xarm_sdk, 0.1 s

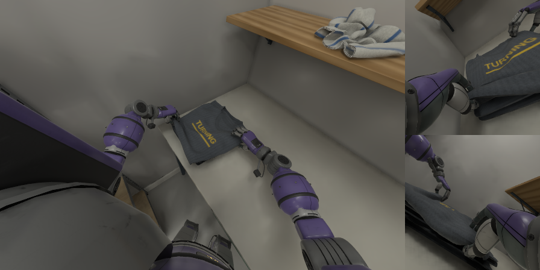R 482 22 862, 38 60 -70, 37 59 71, 43, tips 15 17 125, 21 75 125, 4 75 125, -12 74 122. L 455 350 871, 18 -9 -98, -89 42 -20, 3, tips 17 -38 124, 24 -57 125, 4 -55 126, -13 -50 122. Base. Head 23 54. Camera 72 28 1423, 54 23 -81, 39 -92 0
right.set_servo_cartesian([482.2, 21.8, 861.8, 134.4, 0.1, 147.5])
right.set_gripper_position(385)
right.move_thumb(15.2, 16.8, 124.5)
right.move_index(20.6, 75.0, 125.5)
right.move_middle(3.8, 75.5, 125.0)
right.move_ring(-12.5, 74.2, 121.6)
left.set_servo_cartesian([454.7, 349.7, 871.2, -168.6, -0.2, -115.4])
left.set_gripper_position(24)
left.move_thumb(16.6, -38.2, 123.9)
left.move_index(23.6, -56.6, 125.3)
left.move_middle(4.4, -55.3, 126.2)
left.move_ring(-13.0, -50.3, 121.9)
base.move(0.0, 0.0, 0.0)
head.move(22.8, 54.5)

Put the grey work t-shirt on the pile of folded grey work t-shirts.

right.set_servo_cartesian([480.7, 20.2, 859.8, 134.4, 0.0, 147.5])
right.set_gripper_position(320)
right.move_thumb(15.2, 20.8, 124.5)
right.move_index(20.6, 70.0, 125.5)
right.move_middle(3.8, 71.5, 125.0)
right.move_ring(-12.5, 69.2, 121.6)
left.set_servo_cartesian([454.6, 349.7, 870.6, -168.7, -0.2, -115.4])
left.set_gripper_position(0)
left.move_thumb(18.7, -66.6, 110.4)
left.move_index(20.0, -39.3, 117.5)
left.move_middle(4.6, -43.8, 120.1)
left.move_ring(-12.3, -49.4, 121.6)
base.move(-0.1, -0.1, 0.0)
